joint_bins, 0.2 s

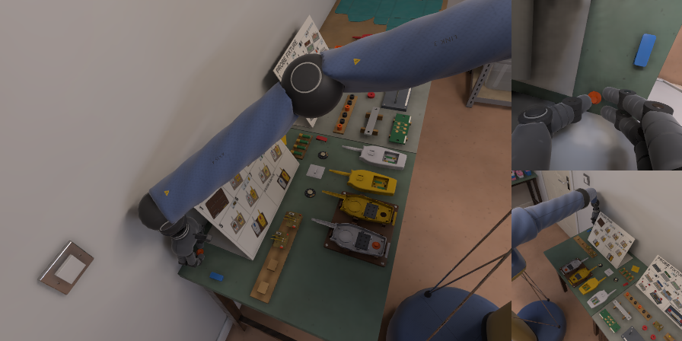R joints 78 -7 -126 34 -63 14 50, 969 21 45, 5 -12 -99, 1 99 -12, 14, tips 0 -19 177, 15 18 178, -15 17 178. Torso joints 896. Base. Camera 541 371 979, 26 -57 -78, -96 -24 -15

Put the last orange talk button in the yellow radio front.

128 128 128 128 128 128 128 23 128 128 128 128 128 128 128 128 128 128 128 128 128
